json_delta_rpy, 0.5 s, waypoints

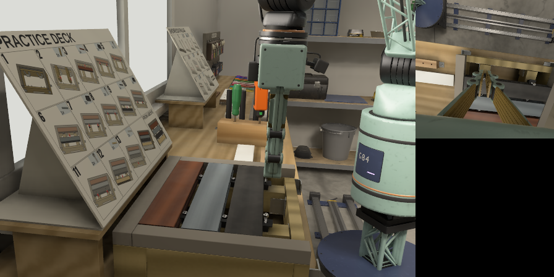R 784 405 115, 0 0 -100, 49 87 0, 8. Base. Camera 1185 1057 388, -35 -89 -28, -93 36 3

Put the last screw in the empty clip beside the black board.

{"arm": {"position": {"x": 0.0, "y": -0.7, "z": -8.6}, "rotation": {"roll": 0.1, "pitch": 0.0, "yaw": 0.5}, "grip": 0.00}, "base": {"forward": -0.1, "left": -0.3, "turn_left": 0.0}}
